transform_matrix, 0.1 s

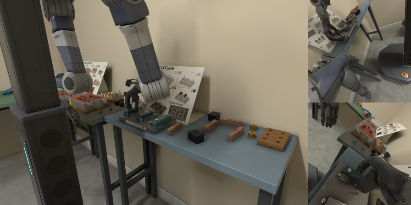R 352 127 874, 0 2 -100, -1 100 2, 32, tips 15 22 125, 23 70 125, 6 70 125, -10 41 63, -21 39 58. L 53 322 837, 0 0 -100, -70 71 0, 96, tips 15 12 123, 21 -106 124, 4 -106 125, -13 -107 122, -28 -104 102. Base. Camera -251 -640 1203, 68 67 -30, 69 -72 -4
right matrix: -1.000 -0.008 -0.005 0.352 -0.008 1.000 0.020 0.127 0.005 0.020 -1.000 0.874; gripper: 0.032; thumb: 0.015 0.022 0.125; index: 0.023 0.070 0.125; middle: 0.006 0.070 0.125; ring: -0.010 0.041 0.063; little: -0.021 0.039 0.058
left matrix: -0.714 -0.700 0.002 0.053 -0.700 0.714 0.000 0.322 -0.001 -0.002 -1.000 0.837; gripper: 0.096; thumb: 0.015 0.012 0.123; index: 0.021 -0.106 0.124; middle: 0.004 -0.106 0.125; ring: -0.013 -0.107 0.122; little: -0.028 -0.104 0.102
base: 0.000 0.000 0.000

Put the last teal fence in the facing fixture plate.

right matrix: -1.000 -0.007 -0.005 0.352 -0.008 1.000 0.022 0.121 0.005 0.022 -1.000 0.896; gripper: 0.034; thumb: 0.015 0.021 0.125; index: 0.023 0.071 0.125; middle: 0.007 0.069 0.125; ring: -0.010 0.041 0.065; little: -0.021 0.039 0.059
left matrix: -0.714 -0.700 0.002 0.053 -0.700 0.714 0.001 0.322 -0.002 -0.001 -1.000 0.837
